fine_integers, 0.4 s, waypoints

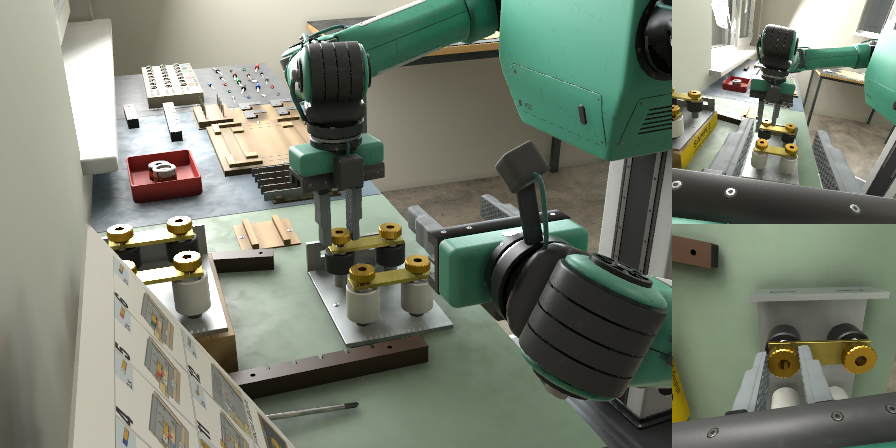R 564 138 83, 0 1 -100, -100 -5 0, 28. L 569 437 230, -10 -99 -5, -100 10 1, 58. Base. Camera 879 964 504, -32 -85 -42, -93 37 -3
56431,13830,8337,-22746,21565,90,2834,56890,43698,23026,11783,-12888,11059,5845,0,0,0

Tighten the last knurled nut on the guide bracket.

56426,13729,8351,-29801,9705,18,4034,56872,43674,23064,11770,-12879,11084,5845,18,14,5
